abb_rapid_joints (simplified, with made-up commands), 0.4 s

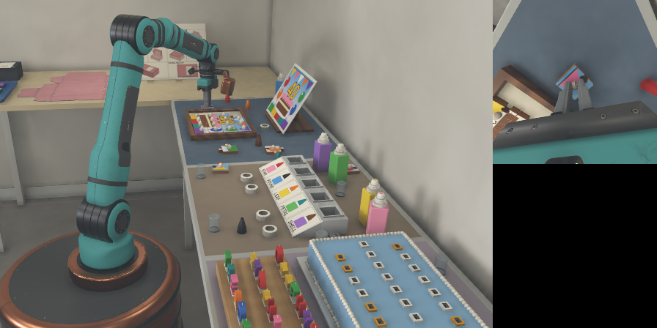R joints -48 18 93 0 69 87, 570 562 27, 0 0 -100, 63 78 0, 12. Base. Camera -8 -1494 710, 32 85 -41, 94 -34 2
MoveAbsJ [-47.8,18.1,93.2,0.1,68.6,86.7], v10, fine, tool0;
g_MoveTo 12.3;
Set_base [0.0,0.0,0.0];

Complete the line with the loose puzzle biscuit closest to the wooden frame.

MoveAbsJ [-47.5,16.7,89.5,0.1,73.7,80.2], v150, fine, tool0;
g_MoveTo 10.1;
Set_base [-0.1,-0.1,0.0];
